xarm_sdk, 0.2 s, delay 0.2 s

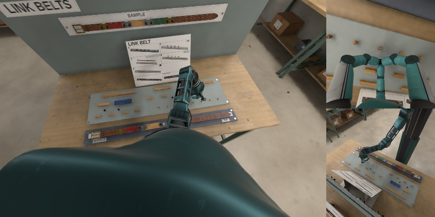R 583 -16 27, 0 0 -100, -21 98 0, 7, tips 0 -13 136, 10 6 136, -10 6 136. Base. Head 19 62. Camera 90 20 743, 44 15 -89, 33 -95 0
arm.set_servo_cartesian([583.4, -15.5, 27.1, -179.8, 0.2, -167.7])
arm.set_gripper_position(42)
arm.move_thumb(0.0, -12.6, 136.5)
arm.move_index(9.8, 5.7, 136.2)
arm.move_middle(-10.3, 6.0, 136.3)
base.move(0.0, 0.0, 0.0)
head.move(19.0, 62.4)

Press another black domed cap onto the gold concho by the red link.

arm.set_servo_cartesian([602.5, 55.2, 48.1, -181.8, 8.5, -185.0])
arm.set_gripper_position(0)
arm.move_thumb(0.0, -7.6, 132.4)
arm.move_index(2.8, 1.7, 131.3)
arm.move_middle(-2.9, 2.0, 130.9)
base.move(-0.1, 0.0, 0.0)
head.move(18.9, 62.4)
